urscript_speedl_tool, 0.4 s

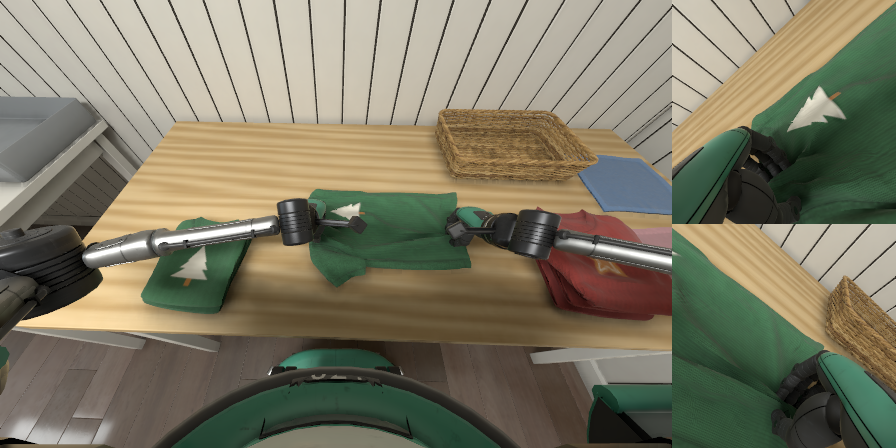R 294 484 294, 0 100 2, 5 -2 100, 12, tips 16 38 121, 20 62 123, 4 67 124, -13 66 122, -28 69 109. L -46 482 313, -1 100 2, -6 2 -100, 30, tips 15 -27 123, 21 -70 124, 4 -73 124, -12 -69 121, -27 -71 109. Base. Head 0 49. Camera 498, 0 82 57, 100 0 0

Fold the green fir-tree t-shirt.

speedl(in_tool([0.000, 0.011, 0.000, 0.00, 0.00, 0.00]), a=5) # right
rq_move(174) # right
set_thumb([-0.003, -0.028, 0.006]) # right
set_index([0.002, 0.009, 0.004]) # right
set_middle([0.000, -0.001, 0.004]) # right
set_ring([0.000, 0.003, 0.000]) # right
set_little([0.000, 0.002, 0.000]) # right
speedl(in_tool([-0.001, -0.013, 0.001, 0.00, 0.00, 0.00]), a=5) # left
rq_move(255) # left
set_thumb([0.005, -0.045, -0.013]) # left
set_index([-0.001, 0.029, -0.005]) # left
set_middle([0.000, 0.023, -0.004]) # left
set_ring([0.000, 0.008, 0.000]) # left
set_little([0.000, 0.008, 0.000]) # left
set_base([0.000, 0.000, 0.000])
set_head([0.00, 0.00])
